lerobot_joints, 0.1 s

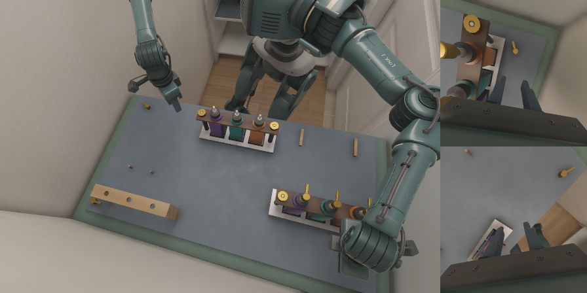R joints 108 9 -108 76 -69 80 68, 498 0 180, 0 1 -100, -9 -100 -1, 42. L joints 105 71 -110 58 87 -93 -67, 426 640 155, -12 15 -98, 80 60 -1, 33. Torso joints 427. Base. Camera 608 463 783, -19 -36 -91, -77 64 -9
{"right_j1.pos": 108.1, "right_j2.pos": 8.7, "right_j3.pos": -108.2, "right_j4.pos": 76.3, "right_j5.pos": -68.6, "right_j6.pos": 79.7, "right_j7.pos": 68.1, "right_grip.pos": 38, "left_j1.pos": 105.3, "left_j2.pos": 71.4, "left_j3.pos": -109.5, "left_j4.pos": 58.4, "left_j5.pos": 86.5, "left_j6.pos": -92.9, "left_j7.pos": -67.5, "left_grip.pos": 30, "t1.pos": 426.7, "forward.pos": 0.0, "left.pos": 0.0, "turn_left.pos": 0.0}

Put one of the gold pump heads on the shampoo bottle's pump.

{"right_j1.pos": 108.2, "right_j2.pos": 8.6, "right_j3.pos": -108.2, "right_j4.pos": 76.2, "right_j5.pos": -68.6, "right_j6.pos": 79.8, "right_j7.pos": 68.1, "right_grip.pos": 38, "left_j1.pos": 100.2, "left_j2.pos": 70.7, "left_j3.pos": -109.9, "left_j4.pos": 49.0, "left_j5.pos": 87.8, "left_j6.pos": -91.1, "left_j7.pos": -60.7, "left_grip.pos": 30, "t1.pos": 426.6, "forward.pos": 0.1, "left.pos": -0.1, "turn_left.pos": 0.0}
